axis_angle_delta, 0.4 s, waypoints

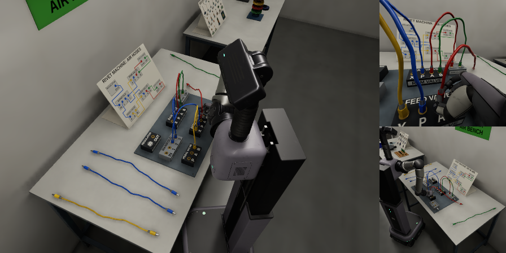R 104 -418 78, 63 25 -73, 40 -91 4, 3, tips 16 28 91, 15 49 92, 5 38 52, -9 37 46. Base. Camera 296 542 1118, -9 -65 -76, -99 9 4

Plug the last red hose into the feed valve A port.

position: 0.0 0.0 0.0; gripper: 0.0; thumb: 0.1 1.4 -0.8; index: 0.3 -1.3 -0.9; middle: 0.0 0.0 0.0; ring: 0.0 0.0 0.0
